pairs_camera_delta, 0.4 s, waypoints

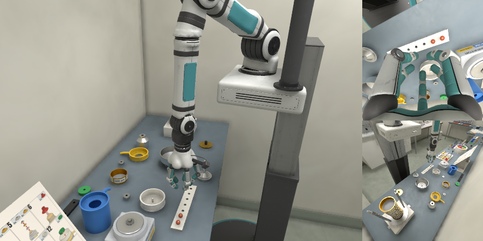R 4 236 964, -1 91 41, -100 0 -1, 39, tips 0 -28 147, 26 -9 147, 16 23 147, -16 22 147, -26 -9 147. Base. Camera 749, 1 -91 -41

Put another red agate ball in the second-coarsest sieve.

position x=-5 y=+75 z=-13 rotation rx=-0.4 ry=-0.5 rz=+0.1 grip=+1 thumb thumb_x=+0 thumb_y=+0 thumb_z=+0 index index_x=+0 index_y=+0 index_z=+0 middle middle_x=+0 middle_y=+0 middle_z=+0 ring ring_x=+0 ring_y=+0 ring_z=+0 little little_x=+0 little_y=+0 little_z=+0 | base forward=+0 left=+0 turn_left=+0.0
